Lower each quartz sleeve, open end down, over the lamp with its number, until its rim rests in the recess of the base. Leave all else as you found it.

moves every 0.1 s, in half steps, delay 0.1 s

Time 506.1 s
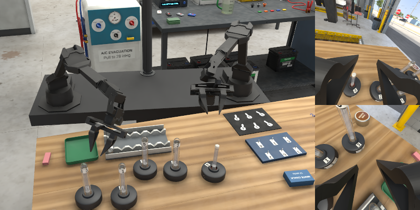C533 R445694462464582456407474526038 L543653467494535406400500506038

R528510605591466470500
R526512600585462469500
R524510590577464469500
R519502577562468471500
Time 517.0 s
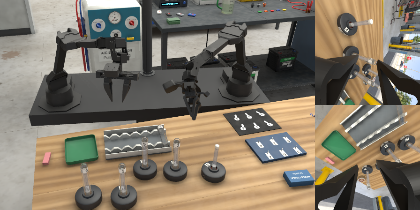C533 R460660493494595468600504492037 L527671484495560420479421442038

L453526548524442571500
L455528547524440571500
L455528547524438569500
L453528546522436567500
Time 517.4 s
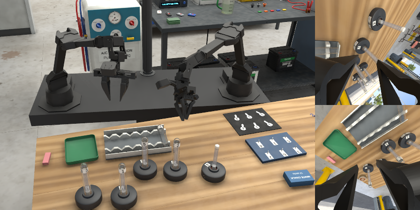C533 R459659493494595468600503491037 L521678492495570429532433433038

L451528548523434565500
L448528550523432563500
L448530550525432562500
L451530548526430558500
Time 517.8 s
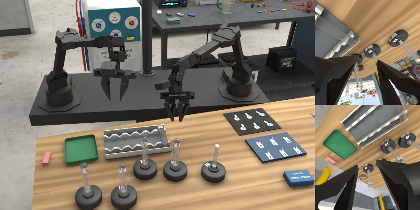C533 R459659493494595468600503491037 L514686500495578438576463447038

L453528548526428556500
L455528549525426551500
L455526549524426549500
L457522545521434542500
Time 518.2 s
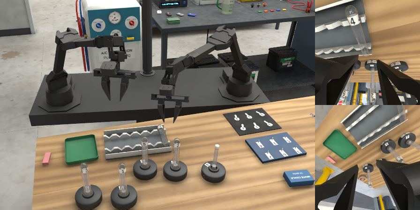C533 R459659493494595468600503491037 L508694508495586449598496482038

L462516540518444536500
L471506527512460525500
L479496516507474518500
L486488508
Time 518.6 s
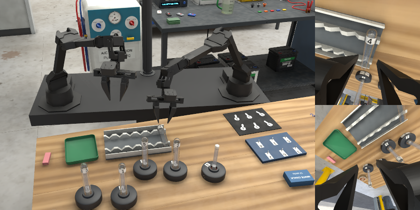C533 R459659493494595468600503491037 L503700514494590457598513514038

hold
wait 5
L497494495
L499506492500500502500
L501526486
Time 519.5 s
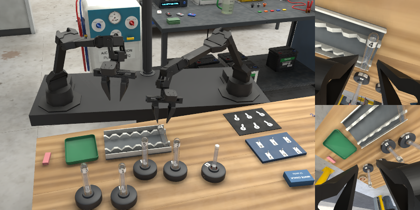C533 R459659493494595468600503491037 L502700515494590457597515517038

L504542480
L499544471498498502500
L496538467495498503500
L494526468
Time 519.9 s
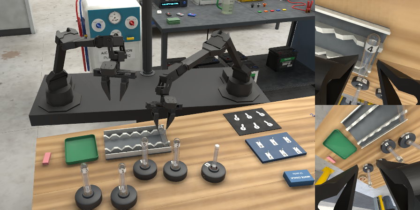C533 R459659493494595468600503491037 L503708513495591458597514518038

L493508474495500505500
L493494480
L492486486495500505479
hold
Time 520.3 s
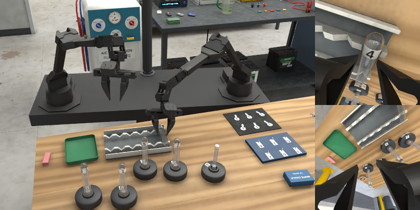C533 R459659493494595468600503491037 L503713510495591458597514518035

hold
L494480491495500503492
hold
hold
L495464493495500505500
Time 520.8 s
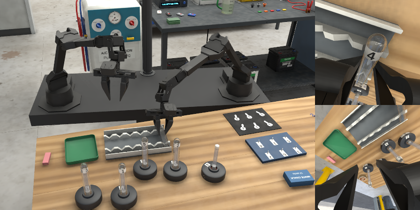C533 R459659493494595468600503491037 L502713510494590458597514518021

L495446493495500507500
L498424491494498509500
L502398488494496513500
L510378477496486522500
L521370465501474531500
L535374452509460542500
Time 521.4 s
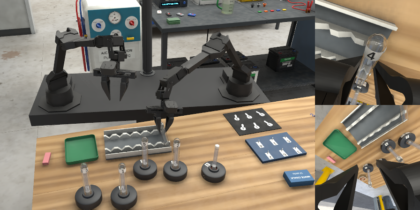C533 R459659493494595468600503491037 L503708510494591459597516520021

L548380440515448553500
L555380433517440562500
L558378427520436569500
L556376427520436571500
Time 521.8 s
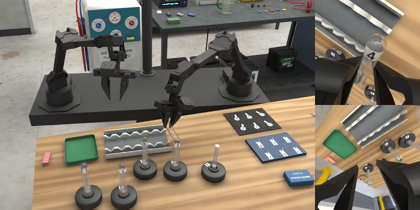C533 R459659493494595468600503491037 L510698503483592465583532546021

L554374428521438573500
L553370430523440573500
L553368430523440575500
L556380429527442574500
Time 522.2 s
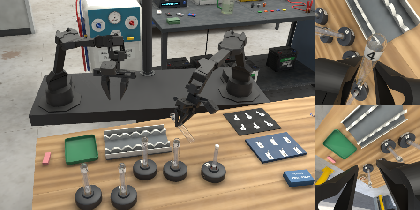C533 R459659493494595468600503491037 L519687492463588471546544577021

L556392425531444575500
L559392421531448575500
L566400417533452577500
L575404410529454576500
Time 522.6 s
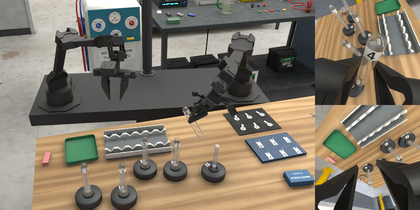C533 R459659493494595468600503491037 L529673479438573471495534594021

L584406408525456576500
L583418413520460569500
L572430426514468557500
L551444444507478542500
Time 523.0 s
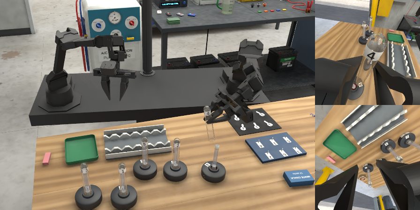C533 R459658493494595468600503491037 L543663464422551464463509592021

L529456465501486529500
L511464482
hold
hold
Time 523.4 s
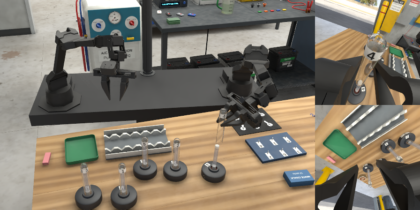C533 R459658493494595468600503491037 L548660459418541459455499589021

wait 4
L497458506493500503500
L496448509491500504500
L494452511
L494458513
L494464513
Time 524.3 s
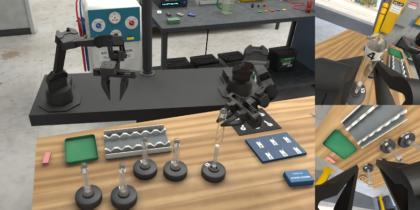C533 R459658493494595468600503491037 L548661458418541459455499589021

L492466513
L492472513
L494484511
L495510507493500503500
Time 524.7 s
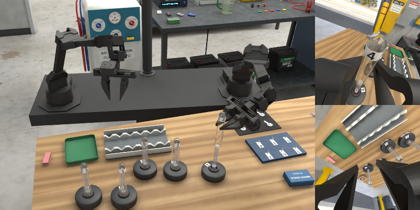C533 R459658493494595468600503491037 L547664459418541459455499589021

L494534501498500502500
L494542501
L494546499
L496554501
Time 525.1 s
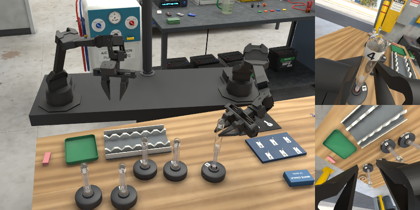C533 R459658493494595468600503491037 L547672459418541459455499589021

L496550501
L496544499
L496540499
L498526500
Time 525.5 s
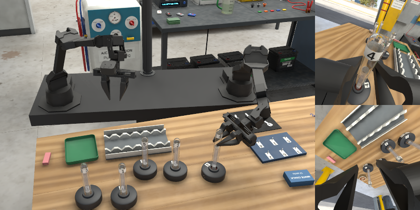C533 R459658493494595468600503491037 L547683459418541460456499590021

L498514500
hold
hold
L498486498498500502500
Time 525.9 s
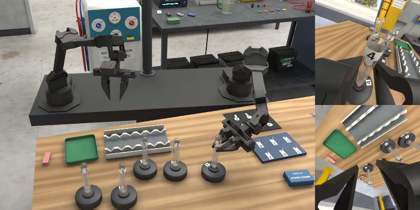C533 R459658493494595468600503491037 L547688459418541460456499590021

hold
hold
hold
hold
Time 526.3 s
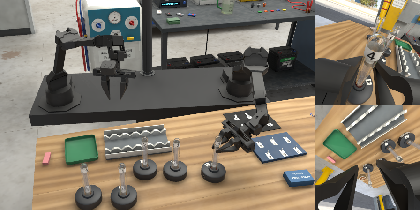C533 R459658493494595468600503491037 L547689459418541460456499590021

L500486498
L502490498
L503498496
L503504496
L503510496
L505508497
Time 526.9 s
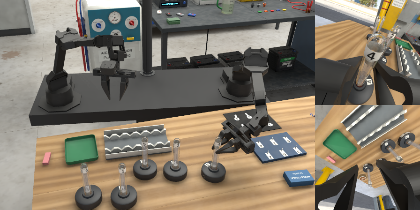C533 R459658493494595468600503491037 L547691459418541460456499590021

L505502495
hold
hold
hold
